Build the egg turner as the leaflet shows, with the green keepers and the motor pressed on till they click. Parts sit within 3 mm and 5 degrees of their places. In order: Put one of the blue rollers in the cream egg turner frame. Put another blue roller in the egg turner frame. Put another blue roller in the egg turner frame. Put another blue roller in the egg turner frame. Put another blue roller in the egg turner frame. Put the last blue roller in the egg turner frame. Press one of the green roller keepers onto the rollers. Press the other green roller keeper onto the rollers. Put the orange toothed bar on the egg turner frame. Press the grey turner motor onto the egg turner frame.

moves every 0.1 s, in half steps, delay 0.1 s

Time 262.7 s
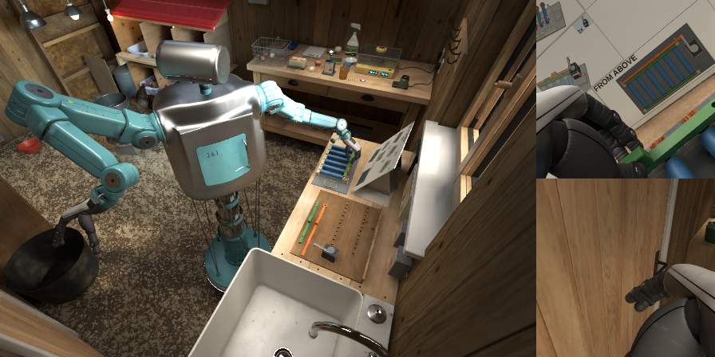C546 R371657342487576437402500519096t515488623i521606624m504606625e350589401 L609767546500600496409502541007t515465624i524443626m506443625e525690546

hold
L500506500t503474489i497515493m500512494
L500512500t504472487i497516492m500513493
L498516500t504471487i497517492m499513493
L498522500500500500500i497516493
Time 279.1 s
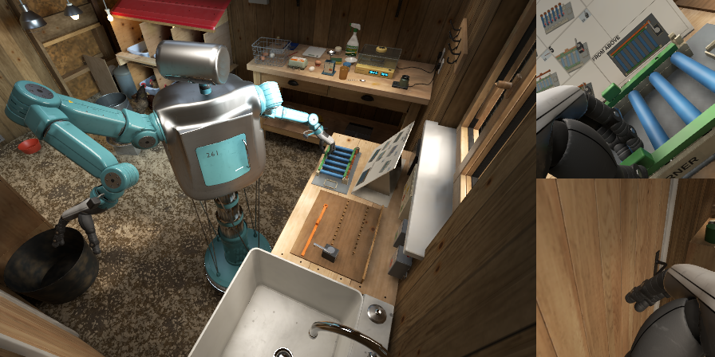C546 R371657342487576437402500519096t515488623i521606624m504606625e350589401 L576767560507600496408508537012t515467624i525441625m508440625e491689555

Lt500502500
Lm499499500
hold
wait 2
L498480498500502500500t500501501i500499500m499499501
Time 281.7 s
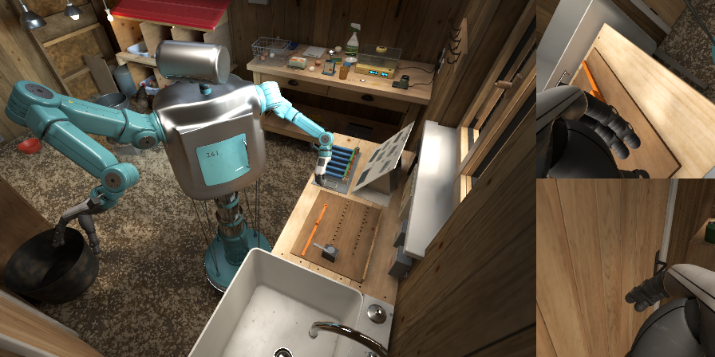C546 R371657342487576437402500519096t515488623i521606624m504606625e350588401 L562762497526597499546489588022t515472624i524435625m506435626e509687555

L485508439506556503500
L485504437508554503500e577498459
L483502437508554501500
L483500437508556501500
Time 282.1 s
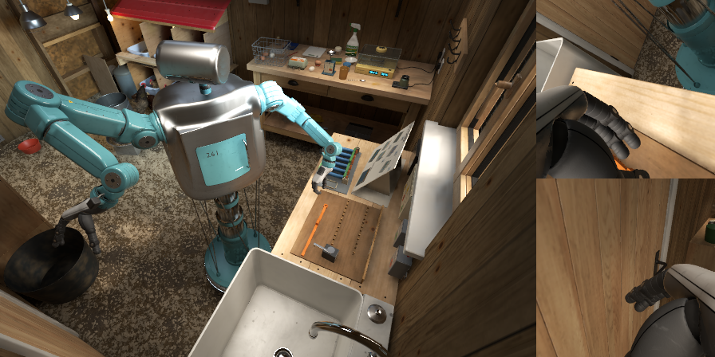C546 R371657342487576437402500519096t515488623i521606624m504606625e350588401 L559764484523597494578485561022t515472624i524435625m506435626e525688548

L484500435508556503500
L486498433510554504500
L486496431511554506500
L486496431511554506500
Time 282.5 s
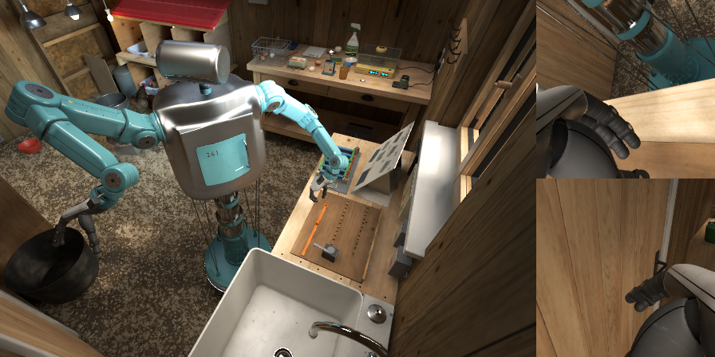C546 R371657342487576437402500519096t515488623i521606624m504606625e350588401 L555764470519598492596484524022t515472624i524435625m506435626e539689534

L486498431511554508500
L488500431513552510500
L490500432512550512500
L495502443508542511500
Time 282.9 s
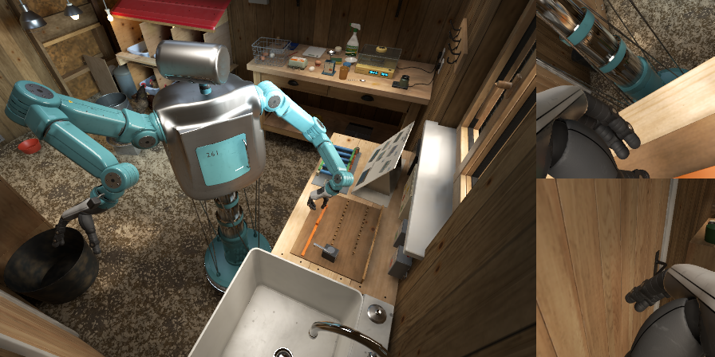C546 R371657342487576437402500519096t515488623i521606624m504606625e350588401 L552764456510599495598489484022t515472624i524435625m506435626e546694512

L497504455506532511500
L497504469505522509500
L497502477503516505500
L500502488502508502500
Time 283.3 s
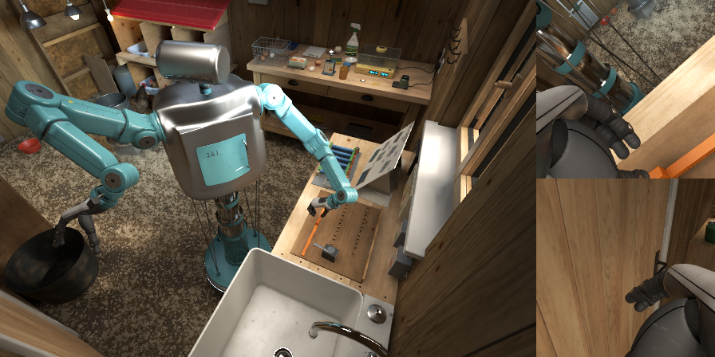C546 R371657342487576437402500519096t515488623i521606624m504606625e350588401 L551764446501600499591499459022t515472624i524435625m506435626e546695494

hold
hold
hold
L500514502
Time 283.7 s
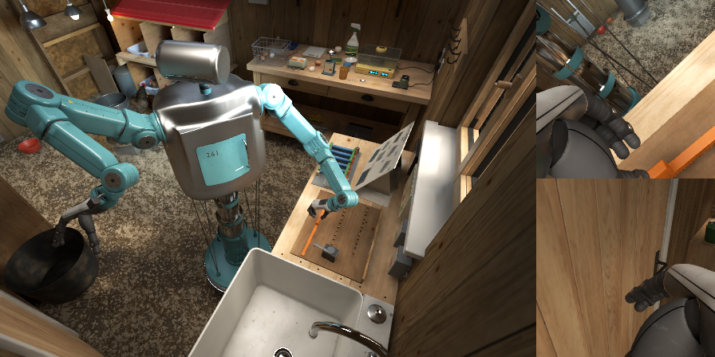C546 R371657342487576437402500519096t515488623i521606624m504606625e350588401 L551765445500600500590500456022t515472624i524435625m506435626e546695491

L502530500
L500538500
L500536500
L500534500
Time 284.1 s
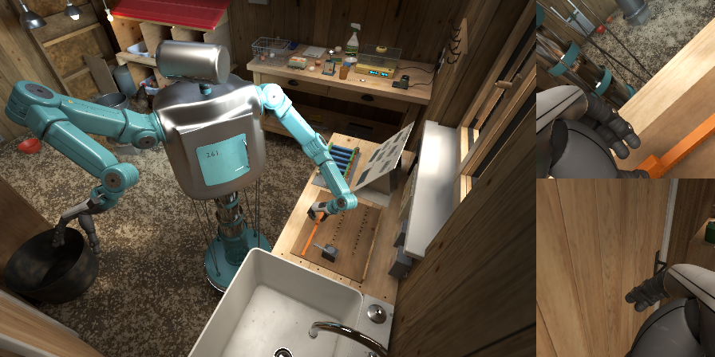C546 R371657342487576437402500519096t515488623i521606624m504606625e350588401 L551771445500600500590500456022t515472624i524435625m506435626e544696488

L500528500
L500516500
hold
hold
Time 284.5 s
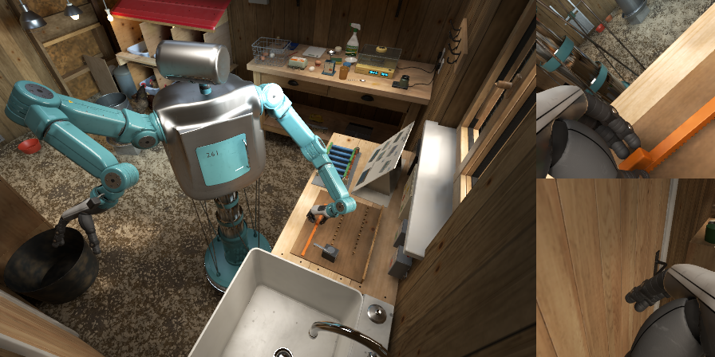C546 R371657342487576437402500519096t515488623i521606624m504606625e350588401 L551775445500600500590500456022t515472624i524435625m506435626e543697485

Lt500498500i500503500m500504499
Lt500496500i500505500m500506499
Lt500496500i500505500
Lt500496500i500505500m500504500
Lt500496500i500505500m500504500
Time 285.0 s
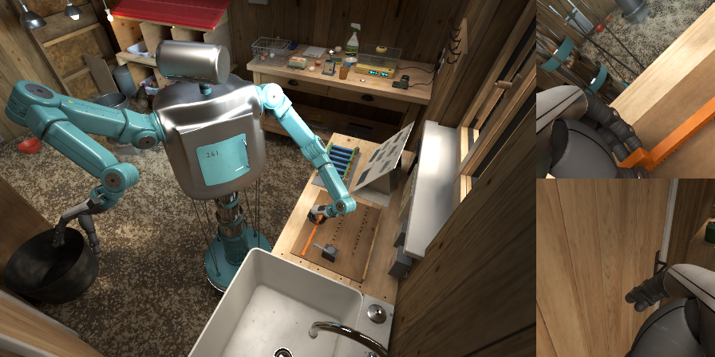C546 R371657342487576437402500519096t515488623i521606624m504606625e350588401 L551775445500600500590500456014t515468624i524439625m506440625e543697485

Li500505500m500504500
Lt500501500i500506500m500504500
Lt501496499i499502499m500501499
Lt501488496i499504498m500503498
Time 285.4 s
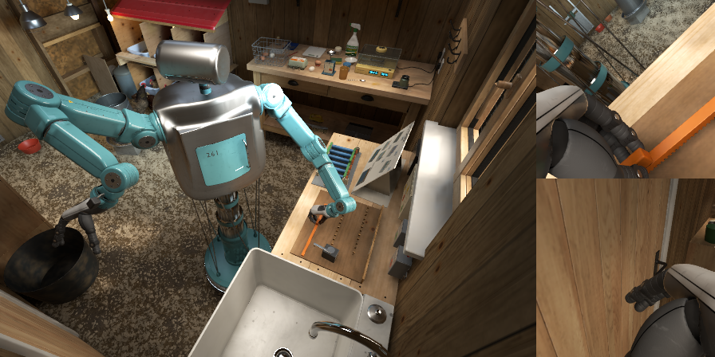C546 R371657342487576437402500519096t515488623i521606624m504606625e350588401 L551775445500600500590500456009t515468625i524444626m506443625e543697485

Lt502479493i498506497m500506497
Li498508496m500507496
Li498510496m499509496
L500500500
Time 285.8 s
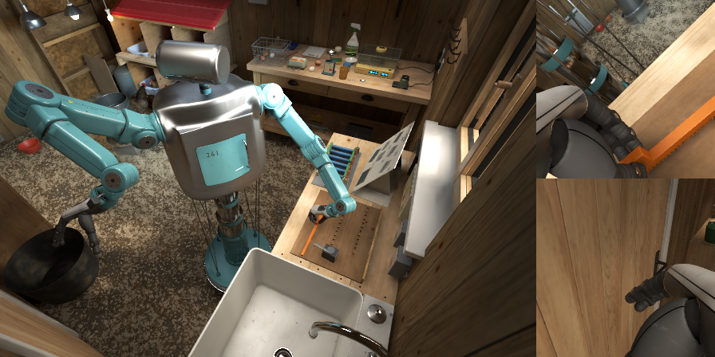C546 R371657342487576437402500519096t515488623i521606624m504606625e350588401 L551775445500600500590500456007t515465624i523443625m507443625e543697485

hold
hold
L499478504498500500500
L496454512496498497500
L491438535493488493500
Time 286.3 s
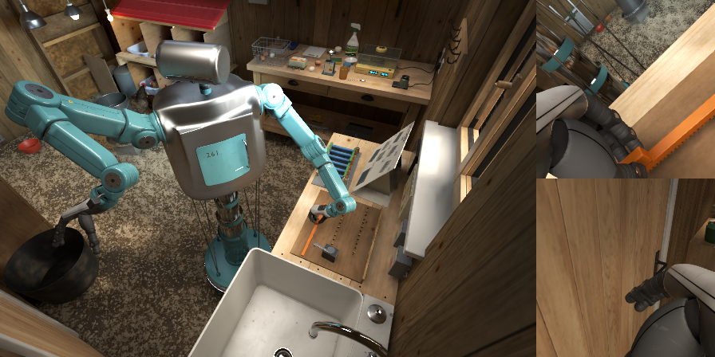C546 R371657342487576437402500519096t515488623i521606624m504606625e350588401 L551774445500600500590500456007t515465624i524443625m506443625e543697487

L485432560492480489500
L485430585492468489500
L491430598490456488500
L498440595490448488500
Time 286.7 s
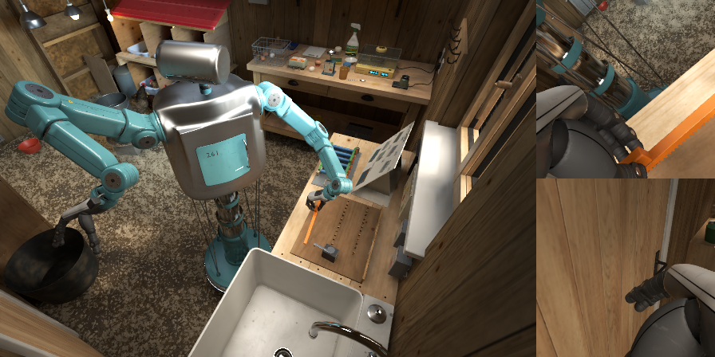C546 R371657342488576437402500519096t515488623i521606624m504606625e350588401 L549760456508600495595490469007t515465624i524443625m506443625e547693512

L503450583491446491500e488428630
L509462572491444495500e465448610
L516470567491444495500e445468595
L523476560493442495500e431484580
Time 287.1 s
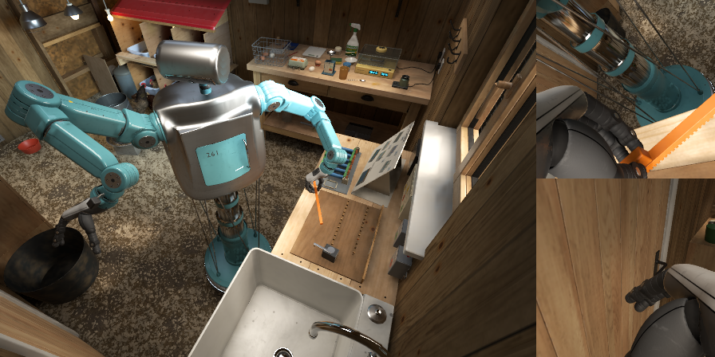C546 R371657342488576437402500519096t515488623i521606624m504606625e350589401 L549749474518598493598482508007t515465624i524443625m506443625e544679540

L528482557493442495500
L531488551491442495500
L533490546490444496500
L536492542490444496500
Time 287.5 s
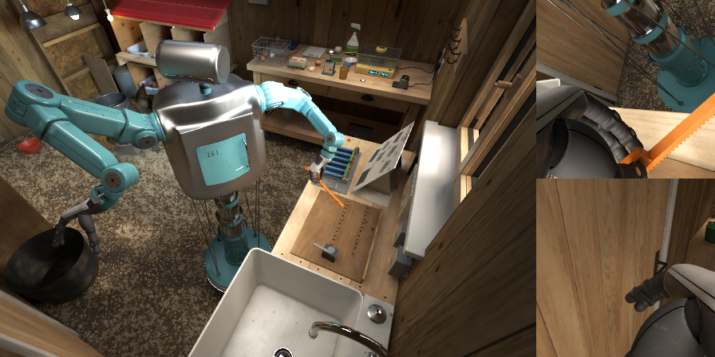C546 R371657342488576437402500519096t515488623i521606624m504606625e350588401 L555745486525597495585481549007t515465624i524443625m506443625e528677555

L539496538490442496500
L541498537490442496500
L543500535490444496500
L543502535488444496500
